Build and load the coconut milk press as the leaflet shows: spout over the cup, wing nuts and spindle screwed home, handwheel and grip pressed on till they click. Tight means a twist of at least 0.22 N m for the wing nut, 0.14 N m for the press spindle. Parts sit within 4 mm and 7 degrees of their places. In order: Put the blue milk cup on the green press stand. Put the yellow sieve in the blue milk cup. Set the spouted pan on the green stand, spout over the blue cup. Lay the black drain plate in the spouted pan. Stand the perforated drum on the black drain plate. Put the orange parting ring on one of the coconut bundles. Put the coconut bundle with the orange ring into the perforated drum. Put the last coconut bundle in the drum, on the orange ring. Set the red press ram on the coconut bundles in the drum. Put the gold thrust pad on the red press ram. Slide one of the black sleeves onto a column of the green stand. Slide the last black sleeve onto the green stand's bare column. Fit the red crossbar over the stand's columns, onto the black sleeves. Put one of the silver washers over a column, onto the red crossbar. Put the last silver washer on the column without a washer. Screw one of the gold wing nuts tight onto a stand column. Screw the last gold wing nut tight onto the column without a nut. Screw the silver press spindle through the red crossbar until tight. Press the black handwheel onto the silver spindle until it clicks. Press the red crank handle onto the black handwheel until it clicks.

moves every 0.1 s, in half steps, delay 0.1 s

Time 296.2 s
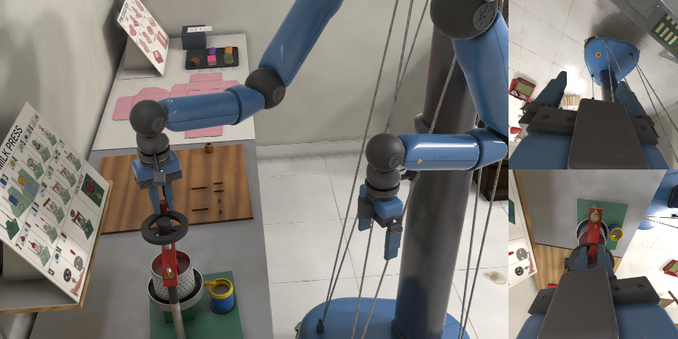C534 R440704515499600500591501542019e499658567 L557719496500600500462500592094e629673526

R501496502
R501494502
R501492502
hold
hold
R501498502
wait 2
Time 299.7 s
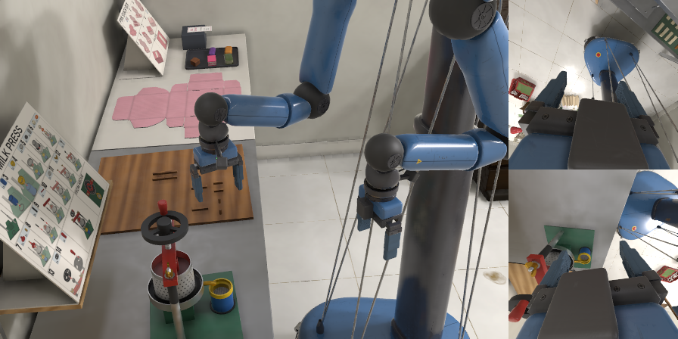C534 R470718547499600500591501542094e530682595 L557719496500600500462500592094e629673526

R526512505
R512508502
hold
hold
hold
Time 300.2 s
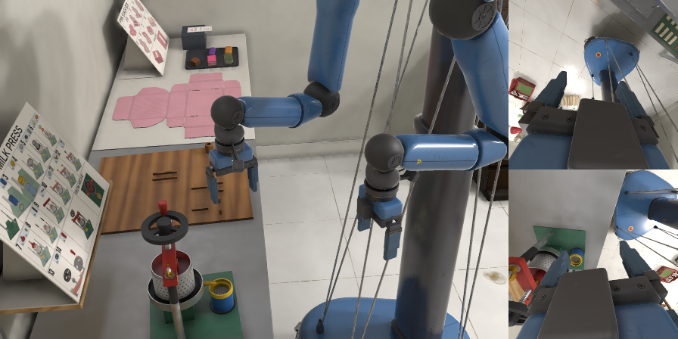C534 R477721548500600500591500542094e536683599 L556719496500600500462500592094e629673526

hold
hold
hold
hold
hold
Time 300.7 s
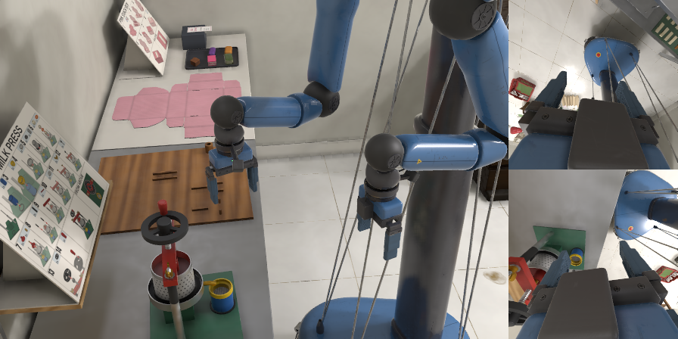C534 R477721548500600500591500542094e536683599 L557719496500600500462500592094e629673526

hold
hold
hold
hold
hold
